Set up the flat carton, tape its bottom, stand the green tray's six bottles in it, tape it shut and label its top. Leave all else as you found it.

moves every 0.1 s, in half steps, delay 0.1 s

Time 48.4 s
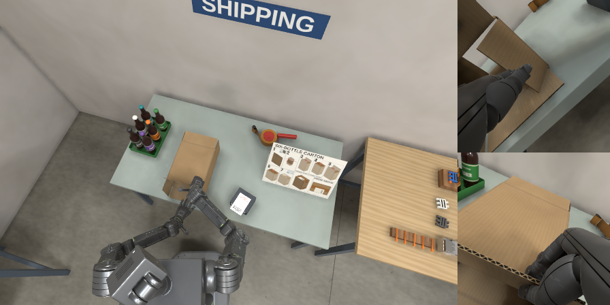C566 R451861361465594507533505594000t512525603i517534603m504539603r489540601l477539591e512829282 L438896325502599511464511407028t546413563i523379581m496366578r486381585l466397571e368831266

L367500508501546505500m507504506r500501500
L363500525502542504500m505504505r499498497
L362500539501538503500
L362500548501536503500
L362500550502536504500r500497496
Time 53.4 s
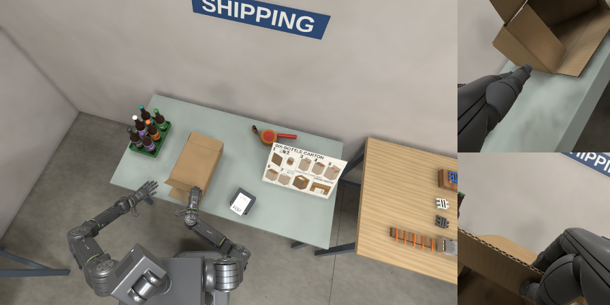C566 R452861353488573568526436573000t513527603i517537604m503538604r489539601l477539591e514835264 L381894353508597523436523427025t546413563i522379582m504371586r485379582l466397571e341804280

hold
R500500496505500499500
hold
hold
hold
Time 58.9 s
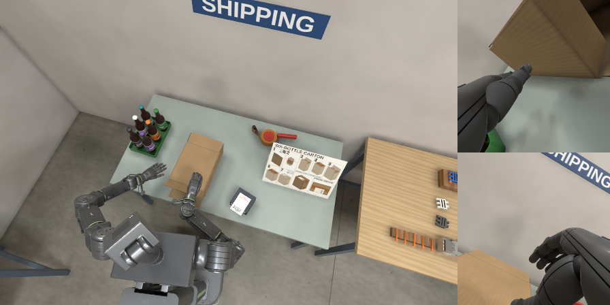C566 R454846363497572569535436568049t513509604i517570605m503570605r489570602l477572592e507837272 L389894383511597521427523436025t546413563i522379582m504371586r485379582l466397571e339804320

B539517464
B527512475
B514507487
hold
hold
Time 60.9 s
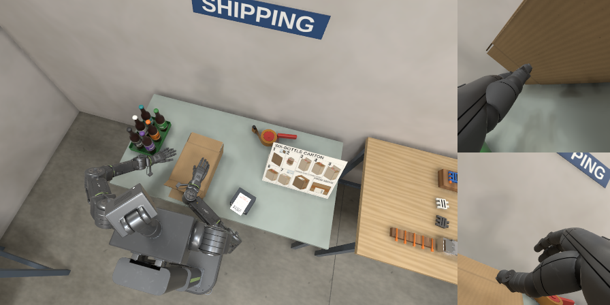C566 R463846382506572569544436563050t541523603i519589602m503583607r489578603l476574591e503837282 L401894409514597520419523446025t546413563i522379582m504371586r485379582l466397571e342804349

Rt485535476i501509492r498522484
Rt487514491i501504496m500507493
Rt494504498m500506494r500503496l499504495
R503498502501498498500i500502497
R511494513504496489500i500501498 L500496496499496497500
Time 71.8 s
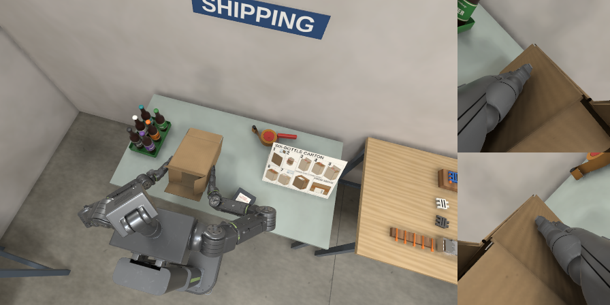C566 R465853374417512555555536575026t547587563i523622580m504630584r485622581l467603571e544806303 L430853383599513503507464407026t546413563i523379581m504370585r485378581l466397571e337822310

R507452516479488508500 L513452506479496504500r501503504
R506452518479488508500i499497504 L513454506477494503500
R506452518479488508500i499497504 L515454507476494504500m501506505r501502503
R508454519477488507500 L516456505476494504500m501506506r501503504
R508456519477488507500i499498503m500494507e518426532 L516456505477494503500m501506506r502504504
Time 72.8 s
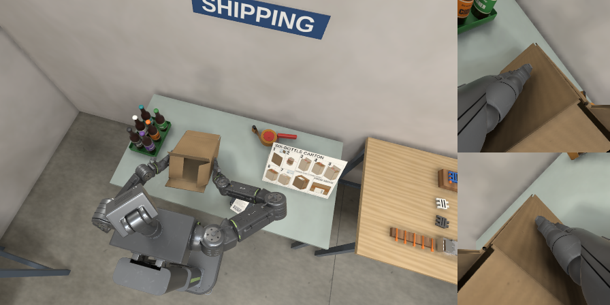C566 R469839381411521541544561565025t547587563i522620582m503629586r485622582l467603571e552782312 L434838387597522508520439424026t546413563i523378580m504370584r485377581l466397571e352832305

R508466521477488507500i500498502 L518466509477494500500r501503503
R506470518480488506500 L517472506479496499500r501503504
R505476515484490504500m500494505e485432533 L514478504484496500500r501504504
R501482510 L511484502489498498500m501506507r501505505
Lr501504504
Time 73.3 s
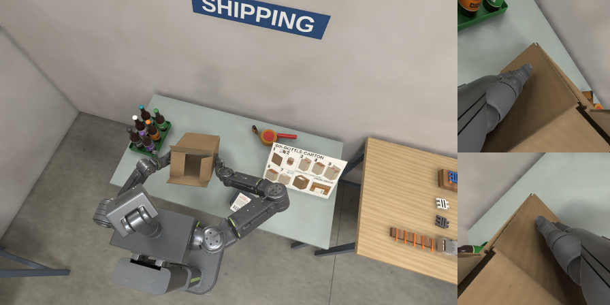C566 R472834384409524533540571558025t547587563i522620581m504629585r485622582l467603571e551767317 L436834389596525510525429434026t546413563i523378580m504371584r485378581l466397571e357833311

hold
Rm501495506 Lm501506507r501504503
hold
hold
Rm501493507 Lr501504504
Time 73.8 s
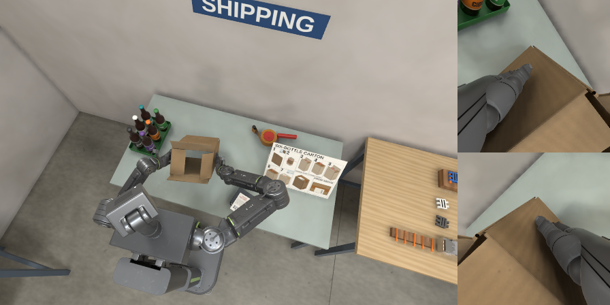C566 R472833385409525532540572558025t547587563i522621581m503629585r485622582l467603571e550763319 L436833389596525510526428435026t546413563i523378580m504371586r486379582l466397571e358833312

Lm501505506
Lr500503504
Lm501506506
R493498496m501493507 Lm501509509r500504504
Lm501508508r500504504
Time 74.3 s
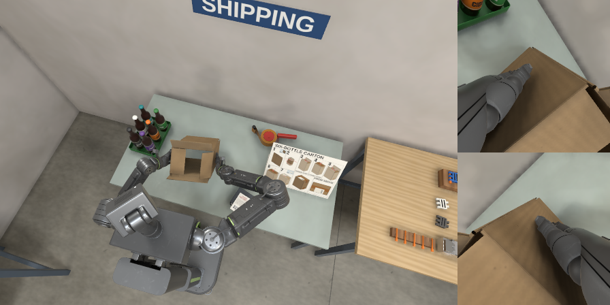C566 R472833385409525532540572557025t547587563i523621581m503629585r485622582l467603571e550763319 L436833389596525510526428435026t546413563i523378580m504371586r485379582l466397571e358833312

Lm501506505r500504504 B500499502
Lm501504504r500502503 B500498505
Lm501505505 B500496508
Rm501493508 B500495511
B499494513
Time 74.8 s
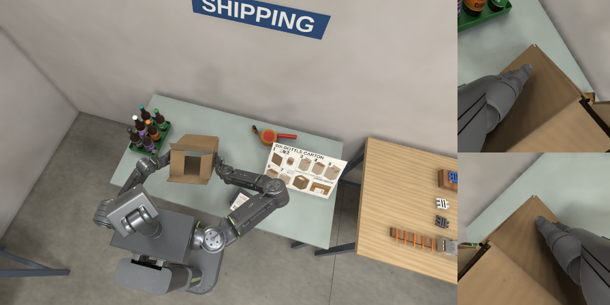C566 R471833385408525531539572558025t547587563i522620581m504629586r485622582l467603571e550763320 L435833389596525511526428436026t546413563i523378580m504371585r485378581l466397571e358833311

Rm501493507 B499494514
Rm501494507 B499493516
B500493517
Rm501494506 Lr501504504 B500492518
Rm500490510 B500492517
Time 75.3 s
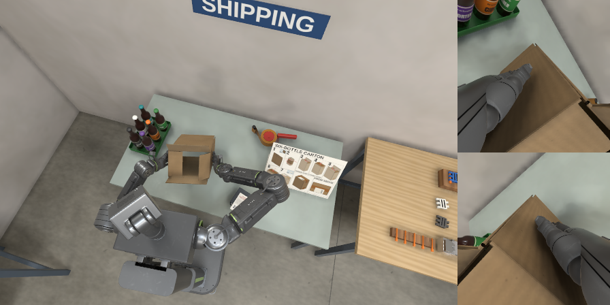C566 R468833386407525526536572560025t547587563i523620581m504629586r485622582l467603571e550763325 L432833388595525517530428437026t546413563i523378580m504371585r485378582l466397571e359833306

Rm500493506 B499492517
Rm500494505 Lm500507507 B499493517
Rm501495504 Lr500504505 B499493516
Ri500499501m501495503 B500494514
Lr500505505 B500494512
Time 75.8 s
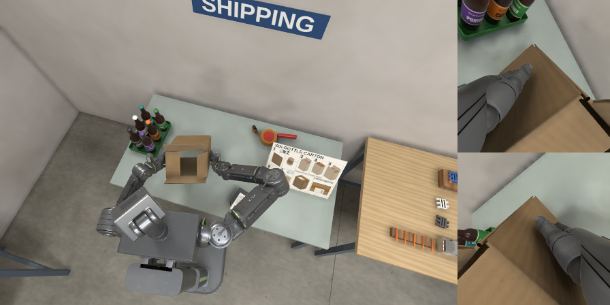C566 R465833387405525520532571562024t547587563i522619583m504627588r485621582l467603571e550763331 L429833386594525523534428439026t546413563i523378580m503371585r485378581l466397571e361833300

Ri500500501m500495503 Lm501507508r501504504 B500496510
Ri500499501m500494505 B499497507
Rm500496504 B500498504
Ri499496504m500496504 Lm501506506
Ri499495505 Lm502506506 B500499502
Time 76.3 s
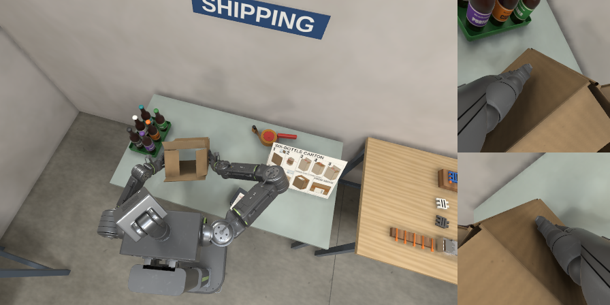C566 R464833387405525517530571563025t547587563i523621581m504629584r485622582l467603571e551763334 L427833386593525525536428440026t546413563i523378580m503371586r485379582l466397571e362833298

Ri500498501 B500499503
Ri500499500 B500498505
Ri500499500m500497504 B500497507
Ri500499500 B499496510
Ri500499500 B499495512
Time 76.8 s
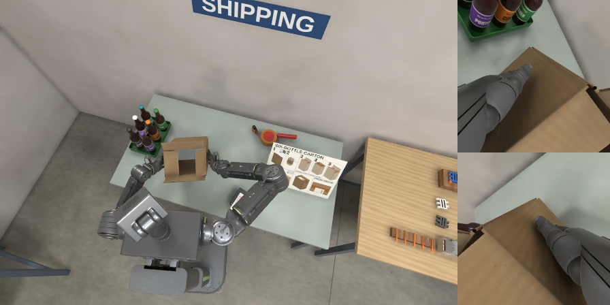C566 R463833388404525516529571563025t547587563i522620582m504628585r485622582l467603571e550763336 L426833386593525527536428441026t546413563i523378580m503371586r485379582l466397571e363833297

Ri500499499m501495506 Lr500503503 B499494513
Ri500498499 B500493514
Ri500499499m501494507 B500493516
Rm500493508 B500492517
Ri500499500 B499492518
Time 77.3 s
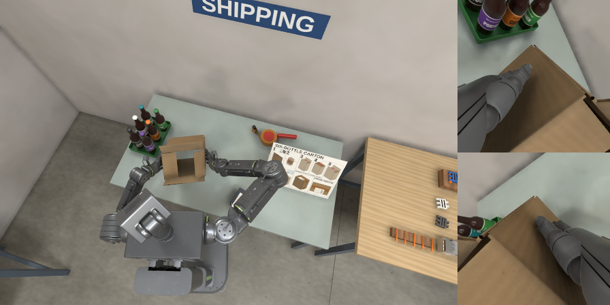C566 R460833388404525511526572565026t547587563i522621580m504630585r485622582l467603571e550763341 L424833384591525532540428443026t546413563i523378580m504371586r485379582l466397571e364833292

B499492518
Rm500493507 B499492518
Ri501499501 B500492518
Ri501499502m500493508 B500492518
Rm500492508 B500492517
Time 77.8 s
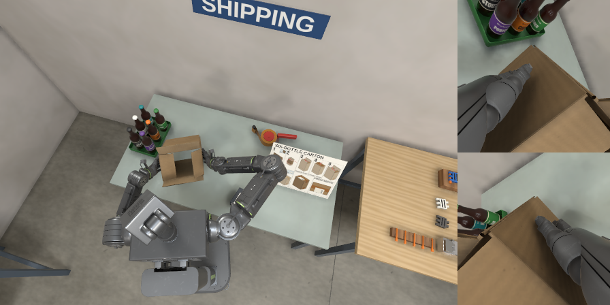C566 R456833388403525504521572567025t547587563i523620579m504630585r485622582l467603571e549763347 L420833382589525537543428445026t546413563i523378580m504371586r485379582l466397571e367833287

B499493516
Ri500499503m500493507r501499501 B499493515
Ri500501499m500492508 B499494514
Ri500500501 B500495512
Ri500498503m501491509 B500496510
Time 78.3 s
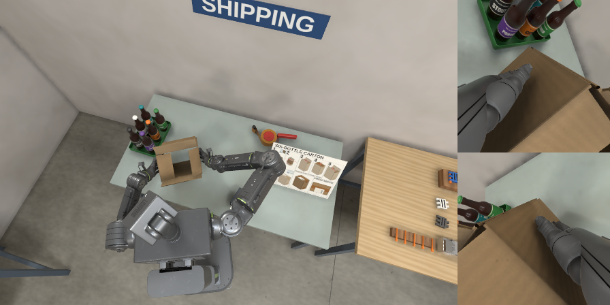C566 R453833388403525499518572568026t547587563i523621580m504629585r485622582l467603571e548763352 L418833380587525542546428448026t546413563i523378580m504371586r485379582l466397571e370833282

Ri500498503 Lm501506505 B500496508
Ri500497503 B500497507
Ri500498502
Ri499498502 Lm501507507 B500499502
Rm500492508 Lr500503504 B499499501
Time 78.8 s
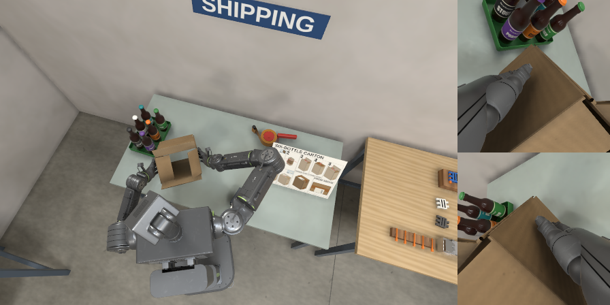C566 R451833389403525497516572568025t547587563i523621581m504629586r486621582l467603571e547763355 L416833380586525544547428449026t546413563i523378580m504372585r485379582l466397571e371833280

Rr499500500 B499499503
Lr500502503 B500498505
B500497508
Ri500498502m500492508 Lr500502502 B500495510
B500495512
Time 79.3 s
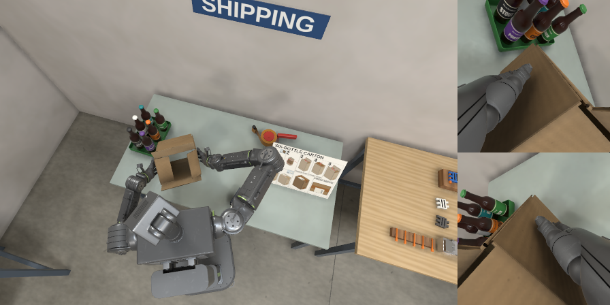C566 R450833389403525495515572568025t547587563i522620581m504629586r485622582l467603571e547763356 L415833379585525546548428450026t546413563i523378580m504371585r485378582l466397571e372833278

B500494513
Ri500498503 B499493515
Lm501507508r501503503 B499492516
B499493517
Ri500498502 Lm501507508 B500493517
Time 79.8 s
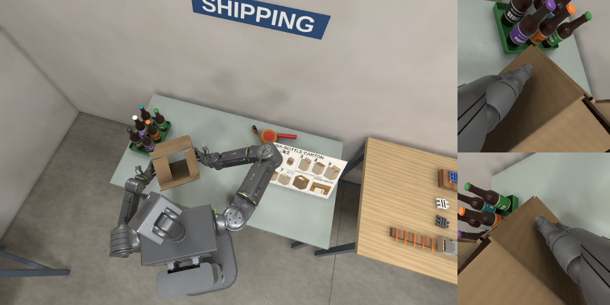C566 R447833388404525490512572569025t547587563i522621581m504629586r485622582l467603571e546763361 L413833377583525550551428452026t546413563i523378580m504371585r485378582l466397571e375833274

Ri500499501 Lm501506507 B500492518
B500491518
Ri500498502 Lm501506506r500502503 B499492518
Lm501507507 B499493517
B499493516
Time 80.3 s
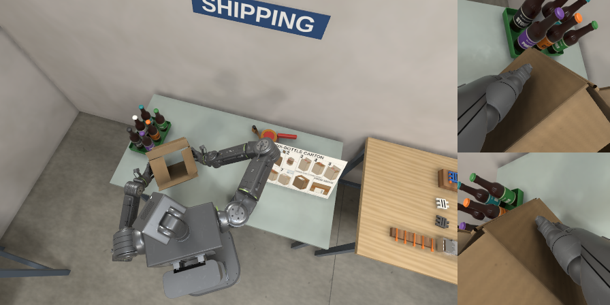C566 R444833388404525484507572569025t547587563i523621581m504629586r485622582l467603571e544763367 L410833374579525555554428456026t546413563i523378580m504371585r485378582l466397571e378833270

Lm501506507 B500493515
Lm501507507 B500494514
Lm501506506 B500495512
B499496510
Lm501507507 B499496508
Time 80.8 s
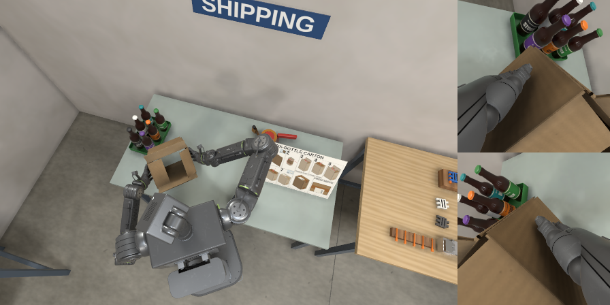C566 R441833388405525479504572570025t547587563i522620581m504629586r485622582l467603571e542763372 L408833372577525559556428458026t546413563i523378580m504371585r485378582l466397571e382833266

Lr500502502 B500497505
B500498503
Rm500492508
B500499502
Lr500503502 B500498505
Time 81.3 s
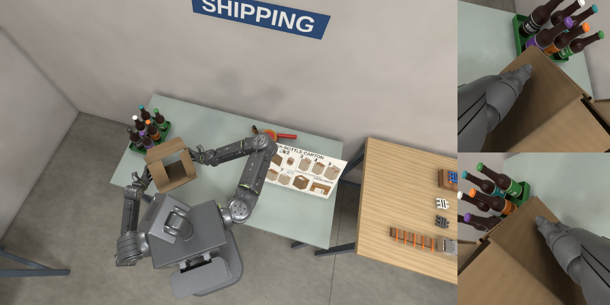C566 R440833387406525478503572570025t547587563i522620581m504629586r485622582l467603571e541763373 L408833372576525560556428459026t546413563i523378580m504371585r485378581l466397571e383833265

Ri500498503 B500497508
Lr500503503 B500496510
Lr500504504 B500495512
Ri500496504 Lm501507508r500503503 B499494514
Ri499495505 Lr500504504 B499493516
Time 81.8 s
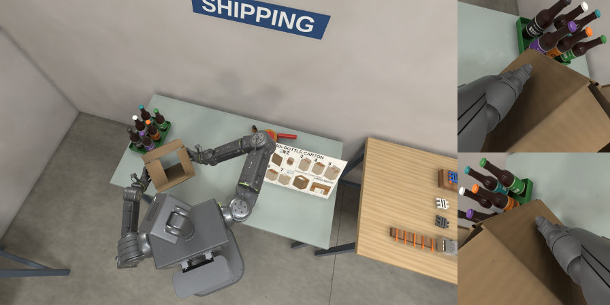C566 R438833387406525475501572570025t547587563i523621581m503629586r485622582l467603571e540763376 L406833370574525562557428461026t546413563i523378580m503371585r485379582l466397571e385833263

Ri500496504m500493508 Lr500503504 B499492517
Ri500499501 Lm501508508r500503503 B500492518
Lm501509508r500503504 B500492518
Rm500491509 Lm501508508 B500492517
Lm501507507 B499492516
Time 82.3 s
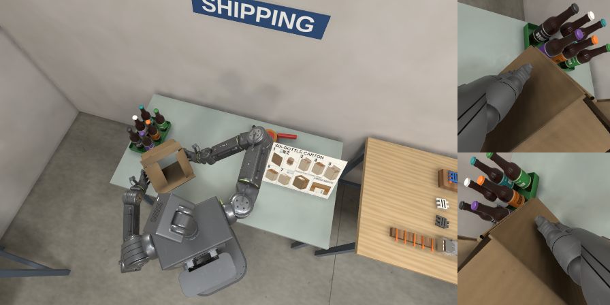C566 R435833386408525469496572570025t547587563i522621581m503629586r485622582l467603571e537763381 L404833367570525567560428465026t546413563i523378580m503372586r485379582l466397571e389833259

B499493515
Lr501502503 B499494514
Rm501491508 B500495512
Ri500498501 Lm502507507r501502502 B500496510
Rm501493507 Lr501505505 B500497507
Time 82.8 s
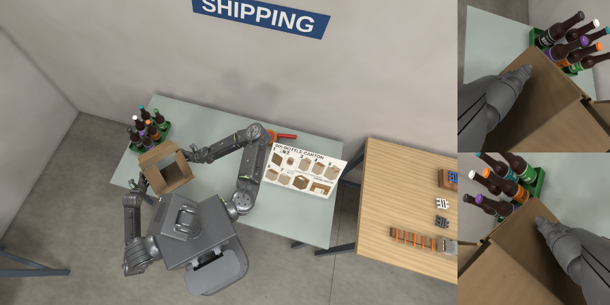C566 R432833385410525465493571570025t547587563i522620582m504628586r485622582l467603571e534763385 L402833365566525571562428468026t546413563i523378580m503371586r485378582l466397571e393833256

Rm500494506 Lr500503502 B500498504
Ri500499501 Lr500502501 B500499502
Ri500500501 Lr500501500 B500499503
Lr500501500 B499497507
Ri500498502r501500500 Lm501505505r500501499 B499495511
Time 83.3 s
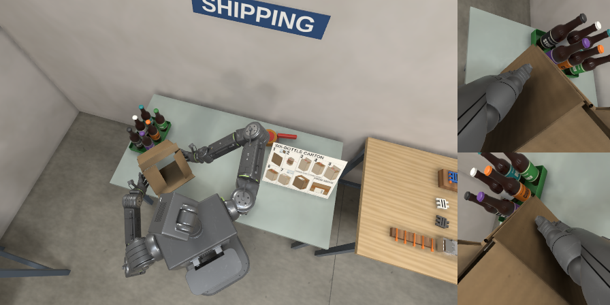C566 R431833385410525463492571569026t547587563i522621580m504630585r485622581l467603571e533763387 L402833364565525572562428469025t546413563i523378580m504372587r485380584l466397571e394833255

Ri500497504m500492508 Lr500501499 B500494513
Ri500497504 Lm500505505r500501499 B500493515
Ri500497504m500492508 Lr500501498 B500493516
Lm500505505 B499493516
Ri500498502 Lm501505505r500501498 B499494513
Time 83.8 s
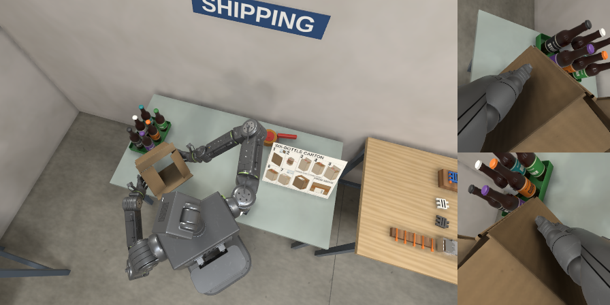C566 R429833384412525459488572569025t547587563i522621581m504629585r486622581l467603571e531763391 L400833362562525574564428472026t546413563i523378580m503372586r485378582l466397571e398833252

Lr500499497 B499495510
Ri500498502m500493508 Lr500500501 B500497506
hold
R496498495i500498502
Rm500494506 Lm501507508
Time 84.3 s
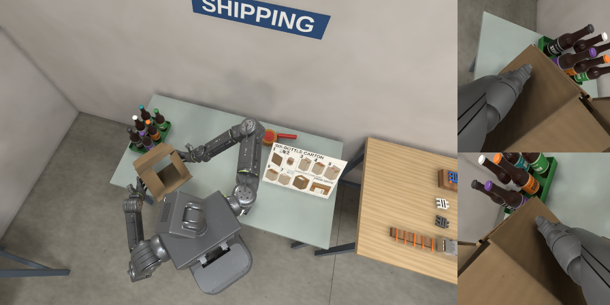C566 R428833383413525456486572568025t547587563i522620582m503629586r486622581l467603571e529763393 L400833360560525576564428473027t546413563i523378580m504370584r485377579l466397571e400833250

Lr500502503
Lm501508509
Rm501494506
Rm501493506 Lr500502503
Ri501498502 Lm501508509r500501502
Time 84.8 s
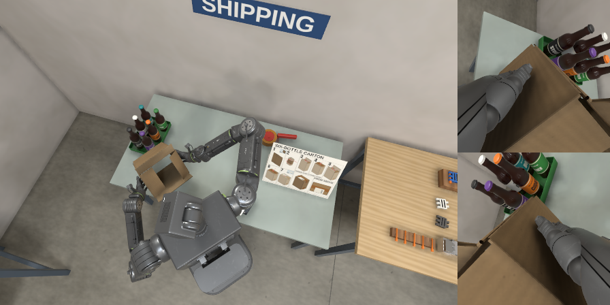C566 R427833383413525456486572568025t547587563i522620581m504629586r486622581l467603571e529763393 L400833360560525576564428473026t546413563i523378580m503370585r485378580l466397571e400833250

Lr500502502
Lm501509509r500503503
Ri500498502
Rm500494507
hold
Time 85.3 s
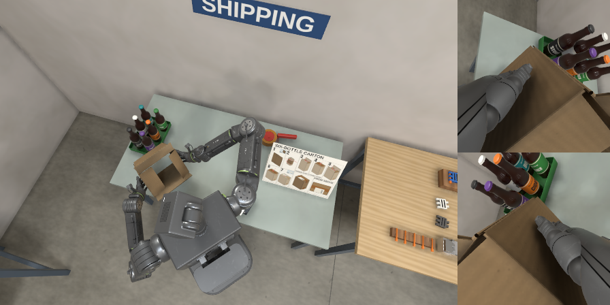C566 R427833383413525457486572568025t547587563i523620581m504628585r486622581l467603571e529763393 L400833360559525576564428474026t546413563i523378580m503371586r485378581l466397571e400833250

Ri500497503 Lr500502503
Rm500493508
Ri500497504 Lm502508508r500503503
R497496493496496502500m499493508 Lr500502503
R497494498494496499500m499494506 L507494504499502495500
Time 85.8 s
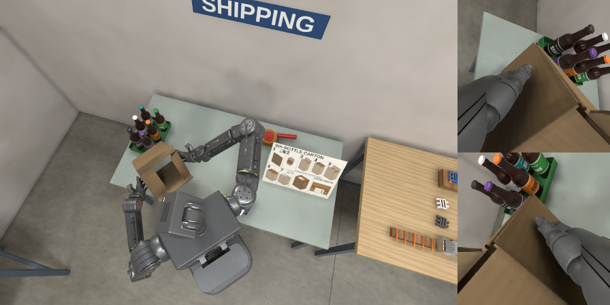C566 R427833383413525457486572569025t547587563i523621581m504629585r486622581l467603571e529763393 L399833360559525576564428474026t546413563i523378580m504371586r485379582l466397571e400833250

R495490501490494497500i499498503m499492508 L507490509495500492500
R492486509488492493500m499493507 L506484513491498488500m501508507r501502502e486498531
R489482514485490491500m499493506 L507480516488496486500e477494538
R489478519481490489500i500495505m500493507 L506478518487494483500e471490541
R489478519479488488500m500492508 L505480519487494483500m501508508e467490543
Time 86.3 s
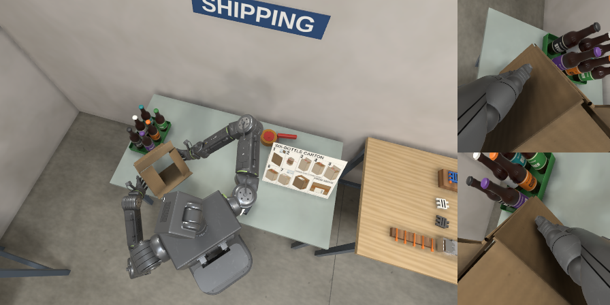C566 R427831385416526453488576564026t547587563i522621581m503629585r486622581l467603571e525757393 L400831361559527576561424480026t546413563i523378580m504372586r485379583l466397571e399833254

R489480519480488486500m500492508 L508480519485494482500m501509508r500501501e469488544
R489478519479488488500i501497503 L508482519485494482500r500501500e467486543
R485478517481488489500e462470493 L508484519486494480500r500501500e465482539
R489484519480490486500m500492508e479494499 L506486520488494481500r500501500e458476535
R491490518481490484500m500491509r499499501e487508502 L508488521488494481500m501508508r500501500e451472531
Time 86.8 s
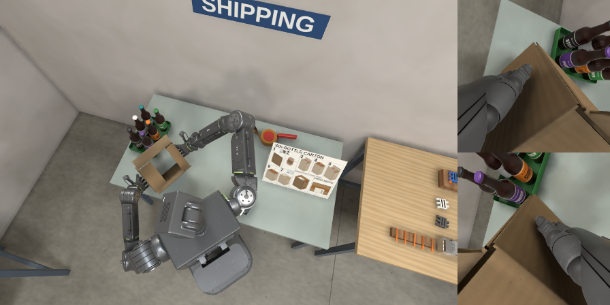C566 R425828390421527445492584554026t547587563i523621580m504630584r486623581l467603571e516745392 L399828364557530576554416492026t546413563i523378580m504372585r485379583l466397571e392830261

R495494520483490482500e486514503 L508490521488494481500r500501499e449466530
R493496519481490484500i500496504e482516503 L506492520488494481500m501508509r500501499e451466527
R492496516483490485500m499491510e479518504 L506494518488494481500r500500498e457468525
R491498515483492485500i500496504m499490510r499499501e479522504 L504496516488494481500r500499497e461470526
R489498514482492487500i500496505r500500501 L504496516490494482500m501507508r500499497e467474524
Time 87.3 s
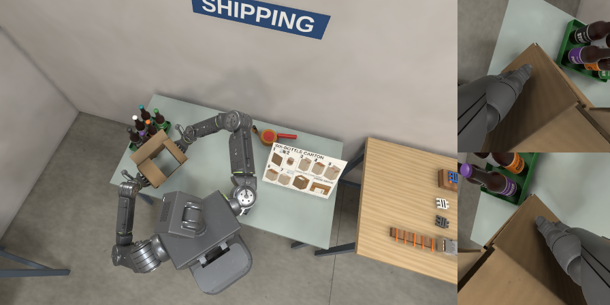C566 R424827394428531438500589545025t547587563i523620581m504629585r485622582l467603571e513745392 L400827368557531576545411503026t546413563i523378580m504371586r485378582l466397571e383824266

R490498513482492487500i500497504m499491509 L504498516490494482500m501508508r500498495e472476523
R490500513484492488500i500497504 L504500516490494482500m501507508r500498495e479478523
R490500513484492488500i500498503e475532503 L504502516490494482500m501509509r500498495e482480522
R491502511486492489500i500498502e475536503 L505502515491494483500r500498495e485484521
R492504509486494489500i500499501e475538503 L503504514491494483500m500510510r499498494e486486520
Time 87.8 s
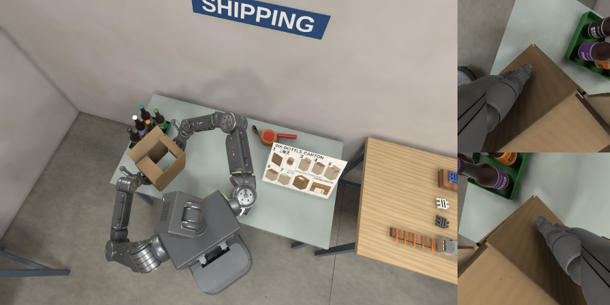C566 R423827398433532433506592538024t547587563i522620583m503628587r485622582l467603571e508748392 L400827370556532576536408512027t546413563i523378580m504369584r485376579l466397571e377819270

R492504509486494489500i500498502m500492507e474538501 L503502514493496484500r499497494e489486519
R490506508486494489500m500493507e471538501 L503504514493496484500i500501501r499500500l500500499e490486517
R491506507487494490500m500494506e471538499 L504504512493496484500r500503505e490486517
R491508507487496490500i500499500e471538499 L504506512493496484500m501511511r501505507l500501500e489486514
R492508505487496490500i500499500e472538497 L503506511495496485500l500500501e490486513
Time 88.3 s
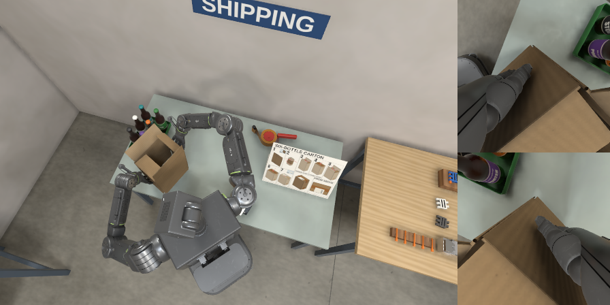C566 R422828401439532428513594531024t547587563i522619584m503628587r485622582l467603571e503753392 L399829372557533576527406520027t546413563i523378580m504369583r485374577l466397571e375816273

R492510502489496491500i500499500m500494506e473538498 L501508510496496488500i500502501m501512512l500500501e491486511
R494510499490498494500i500499499m500495505e476538497 L502510508497498489500i500502502e490488508
R495510497i500499499e483536497 L503510507r500501502e490488505
R496512495494498499500i500500498e489534498 L506510506501498494500r500502502e491490504
R497510493i500501497e494532499 L506510506i499501501r500502503e490490501
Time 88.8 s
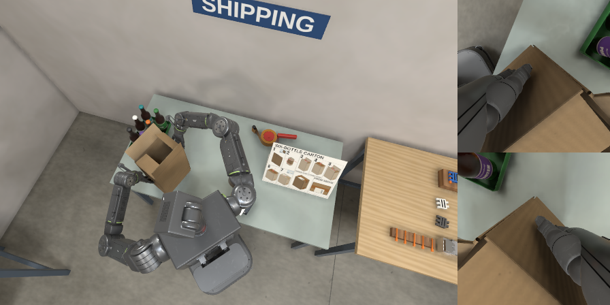C566 R421831403442533425519594527024t547587563i522620583m504628586r485622582l467603571e499758392 L399831374557533575520406526025t546413563i523379581m504371585r485377581l466397572e372814275

R500512493i501501496 L505510503r500502502e491490499
R498512492i501502496 L505512503m500511511r500502502e492490498
R500516493i501502496 L503514502r500501501e494492499
R498520492i500499499r500497503 L503518502i500499500r500501501
R498526492i499499502r500497503 L503524502
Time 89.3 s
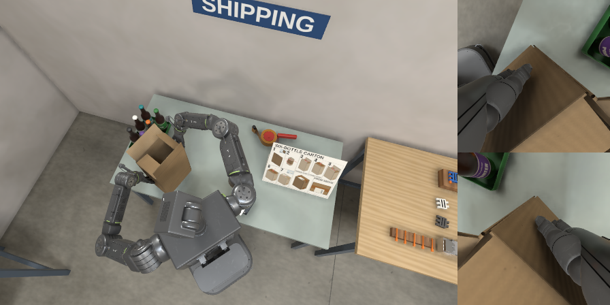C566 R421833403443533424520594526027t547587563i523622578m504630584r485623581l467603571e499762392 L399833374557533575520406526024t546413563i522380582m504372586r485378582l466397572e370811274

R500528493r500498502 L505528503m500510509
R500528493i500500501m500492508r500500499 L505528503i501500499
R500520493i500499501m500492509 L505520503i501499498
R498512492i500499502 L506512501
R498506492i500500501m501491509r501499501 Li500499499
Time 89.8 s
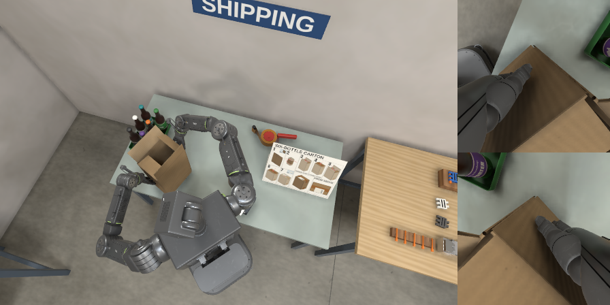C566 R421838403444533424520594526026t547587563i523622579m503630584r485622581l467603571e498766391 L399838374557533575520406526024t546413563i523380582m504372587r485379582l466397572e371812273

R499504495i500499502m501492509 L503502499m499509508
R504502500i500497504r500500501 L499500497i500499498
R511502509i500498502m500491509 L493498489i500498498
R519500519i500499500m500493507 L485498479m499509508
R526500527i500500499m500495504 L477498468i500499498m500509508r500499499
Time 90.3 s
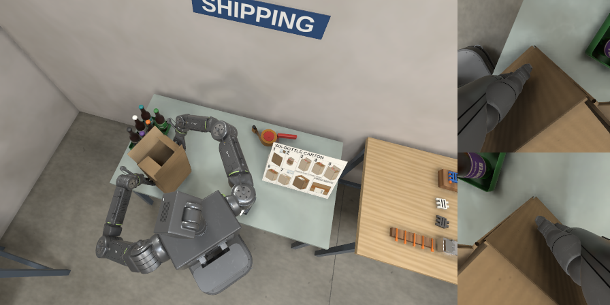C566 R422839404443533424520594526023t547587563i522620582m504626589r485622581l467603571e498767391 L398839373557533575520405526024t546413563i523380582m503374588r485379583l466397572e371812273

R532498536m500496503 L473498460i500499498m500506505
R534498537m500502498 L472498457m500499499
R526498527m500506495 L479498469i500499499m500493494
Rm500506494 Li500498498m500492493
Li500499498
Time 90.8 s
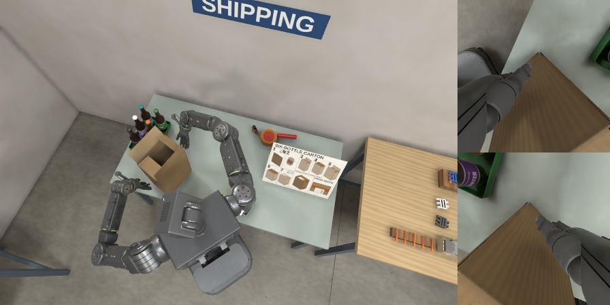C566 R426839410443531424519595525024t547587563i523620581m504627588r485622582l467603571e499769392 L394839367557531576519405525022t546413563i522380583m503377591r485378582l466397572e368811265

Rm500502497 Li500498498m500496496
Rm500502497
Li500499498
Li500499498
hold
R502498497 Li500499499
Li500498498
Li500499498
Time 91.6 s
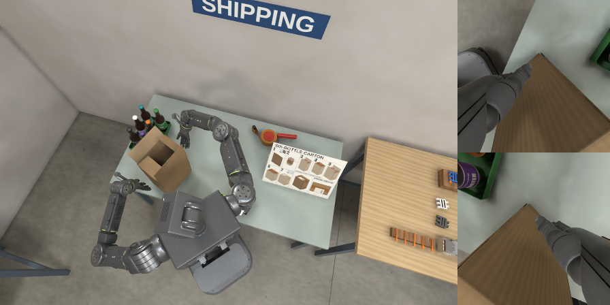C566 R427839411443531424519595525024t547587563i523620581m504626589r485622582l467603571e499769391 L393839366557531576519405525025t546413563i522380583m503371586r485378582l466397572e368810264

Li500498498
hold
Li500499498
Li500499498
hold
L503492490501500494500i500499499
R502498497 L508484479505498484500i501498498
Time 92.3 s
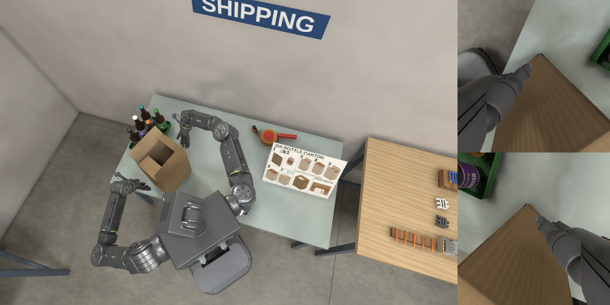C566 R427839411443531424519595525024t547587563i523620581m504626589r485622582l467603571e499769392 L393839366557531576519405525025t546413563i522380583m503371586r485378582l466397572e368811264

L506472464509494470500
L500460449512490456500i500498498
L475452441517484449500
L447448438519480446500
L413454436518480455500
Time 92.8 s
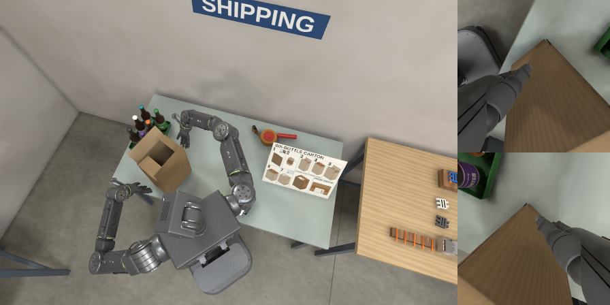C566 R427839410443531424519595525024t547587563i523620581m504626589r485622582l467603571e499769392 L394835361558519579503402521026t546413563i523379581m503371586r485378582l466397572e368810255

R501498498 L387466432516482470500i500501500
L384484414508488495500
L399504393500498519500i500501501
L431518374492508537500
L465524364486516547500
